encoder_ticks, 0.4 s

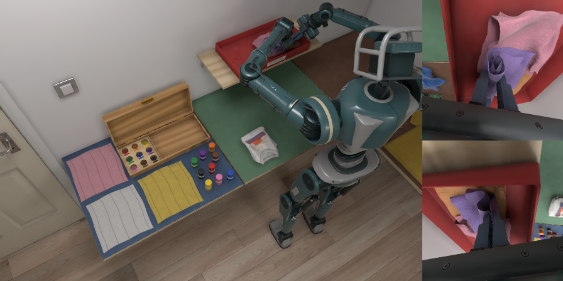R joints 86 24 -76 76 84 -72 -51, 602 -36 393, 29 39 -87, -92 -14 -37, 3. L joints 92 27 -84 85 81 -71 -26, 588 49 398, 37 -28 -88, 93 14 35, 16. Torso joints 511. Base. Camera -501 871 1570, 50 -21 -84, -37 -93 2
3025,2316,1184,2914,3007,1229,1463,3,3093,2351,1090,3012,2967,1243,1756,16,511,0,0,2048

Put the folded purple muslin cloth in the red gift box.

3012,2333,1193,2935,3007,1253,1454,6,3116,2366,1101,3010,3018,1232,1736,16,510,0,0,2048
